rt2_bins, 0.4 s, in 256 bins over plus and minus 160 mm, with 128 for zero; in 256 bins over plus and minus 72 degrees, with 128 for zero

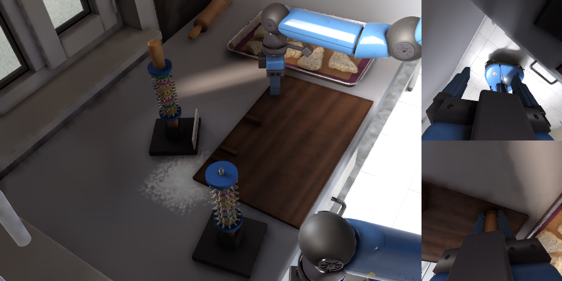R 579 -405 27, 0 0 -100, 7 -100 0, 29. L 488 257 82, 0 0 -100, 0 -100 0, 94. Base. Camera 550 561 818, 17 -67 -72, -98 -14 -10

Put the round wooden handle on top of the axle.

0 128 129 133 128 128 130 255 128 128 128 128 128 128 0 128 128 128
